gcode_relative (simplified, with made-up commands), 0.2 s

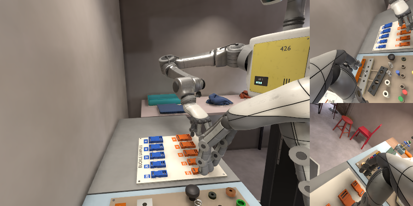R 436 -37 923, 1 0 -100, -12 99 0, 79, tips 11 3 133, 26 99 135, 7 98 135, -11 44 71. L 602 343 1066, 0 0 -100, -50 86 0, 104, tips 9 10 133, 25 -112 135, 6 -113 135, -11 -113 131. Base. Camera 789 488 1224, -29 -93 -23, -95 30 -4

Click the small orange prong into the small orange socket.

T1 G91 G1 X-0.2 Y0.1 Z16.8 A-0.3 B0.2 C7.3 S79.6
T2 G91 G1 X-0.1 Y0.4 Z-0.1
